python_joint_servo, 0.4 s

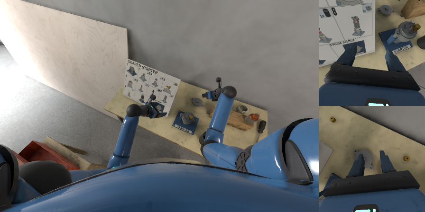R joints 27 12 103 18 -86 149, 572 -391 107, 55 6 -83, 12 -99 0, 44. L joints -21 -3 119 28 -76 145, 464 -39 132, 38 -63 -67, -86 -52 0, 80. Torso joints 700. Base. Camera 98 -4 790, 51 -4 -86, -7 -100 0
right.servo_j([0.477, 0.205, 1.789, 0.316, -1.494, 2.601])
right.gripper.move(0.044)
left.servo_j([-0.367, -0.057, 2.070, 0.485, -1.328, 2.533])
left.gripper.move(0.080)
torso.move(0.700)
base.move(0.000, 0.000, 0.000)

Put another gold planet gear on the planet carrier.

right.servo_j([0.627, 0.306, 1.533, 0.307, -1.392, 2.539])
